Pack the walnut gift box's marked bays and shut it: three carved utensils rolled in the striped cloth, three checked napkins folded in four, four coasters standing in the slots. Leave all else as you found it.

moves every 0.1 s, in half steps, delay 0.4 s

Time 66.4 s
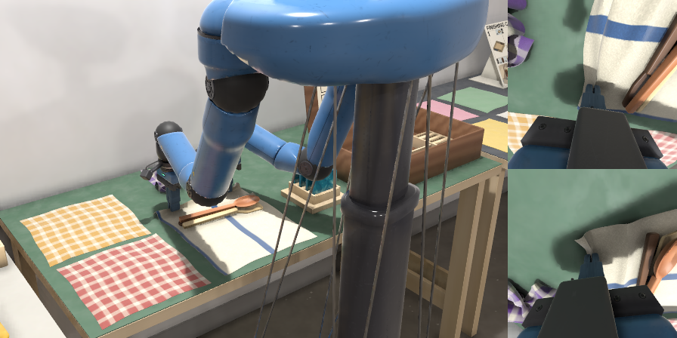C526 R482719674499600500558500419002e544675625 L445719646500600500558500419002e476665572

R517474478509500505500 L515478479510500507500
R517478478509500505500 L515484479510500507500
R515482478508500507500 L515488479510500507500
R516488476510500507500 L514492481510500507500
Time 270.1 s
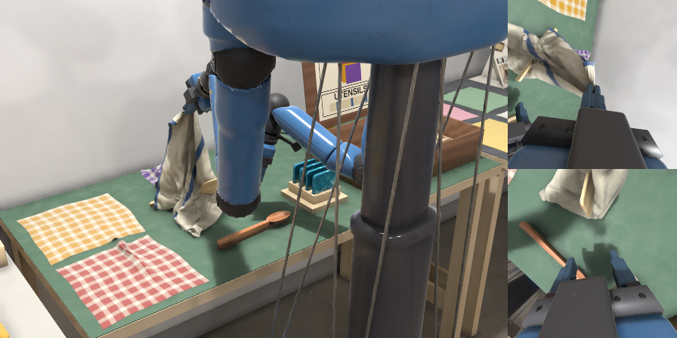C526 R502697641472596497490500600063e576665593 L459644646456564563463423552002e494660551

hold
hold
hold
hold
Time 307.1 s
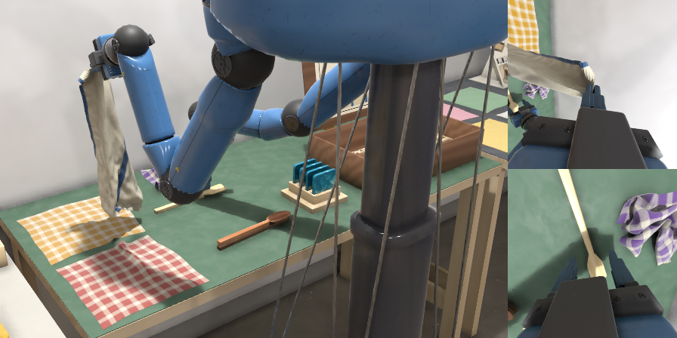C526 R462710667492599512447486584054e533640618 L407606620448543573475410535002e464652553

R493500489
R497500495
hold
hold
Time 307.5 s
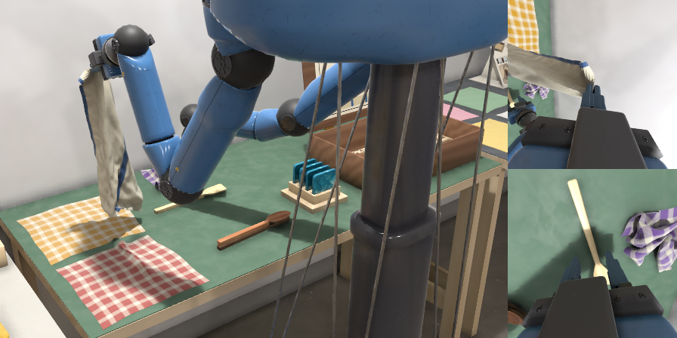C526 R457710661493599512447486584047e530638615 L407606620448543573475410535002e464652553

R499502502500498500497
R501504504500498500493
R502510507500496500500
R501514509500492500487
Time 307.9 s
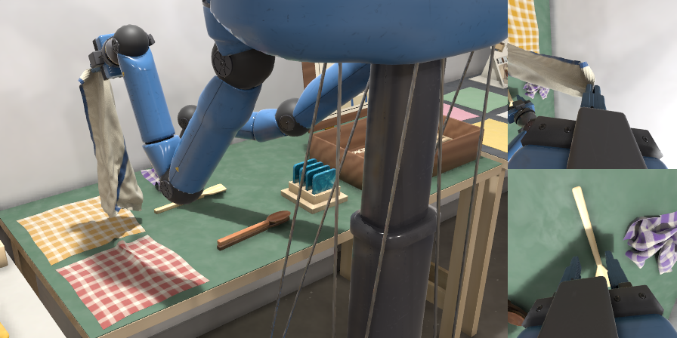C526 R456710660493599512447486584047e529638615 L407606620448543573475410535002e464652553

R501518511500490500500
R501522511500490500497
R501524509500492500500
R500522506500496500497
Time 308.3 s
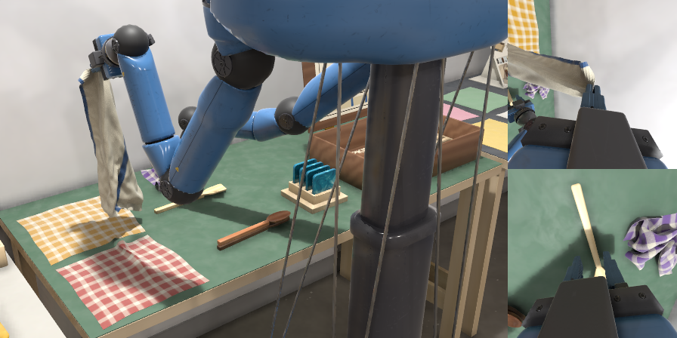C526 R456712661492599511444486582034e529637616 L407606619448543573475410535002e464652553

R501522504
R499518502
R502514501
R500508500
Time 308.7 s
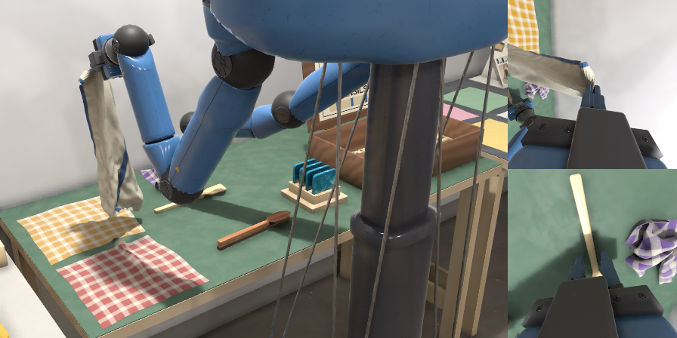C526 R456717663492599511439487578028e527634618 L407606620448543573475410535002e464652553

hold
hold
hold
R500498500500500500494
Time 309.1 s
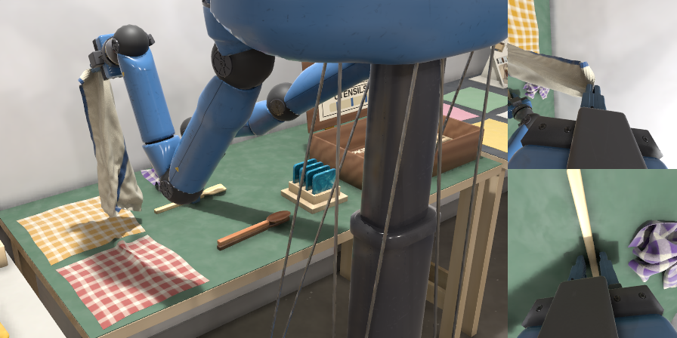C526 R456721663492599511439487578028e524630620 L407606620448543573475410535002e464652553

hold
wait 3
R502500501500500500494
hold
R501500498500500500494
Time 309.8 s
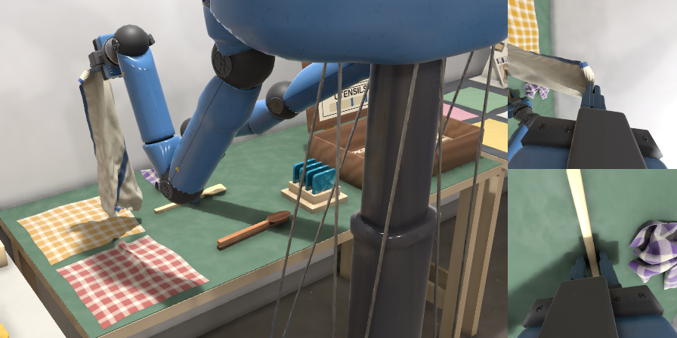C526 R456721663492599511439487578028e523629620 L407606620448543573475410535002e464652553

hold
R500498500500500500496
hold
R500500500500500500496
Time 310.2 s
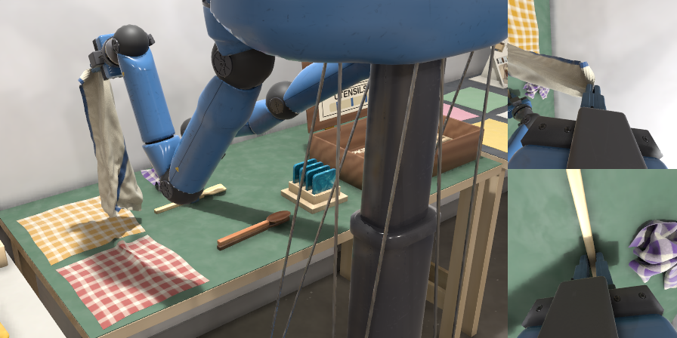C526 R456721664492599511439487578016e523629620 L407606620448543573475410535002e464652553

R500500500500500500504
hold
hold
R503492499
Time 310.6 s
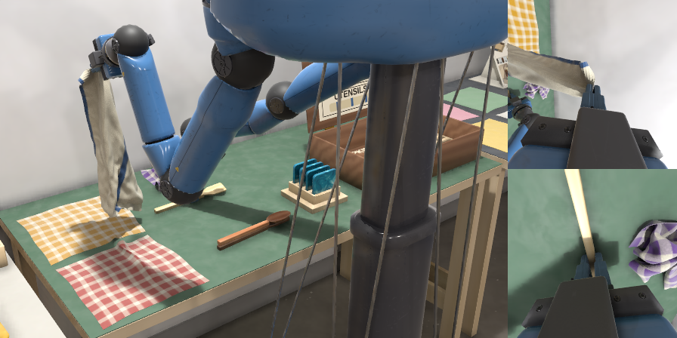C526 R456721663492599511439487578013e523629620 L407606620448543573475410535002e464652553

R503482497
R504470493
R510460486
R525464474
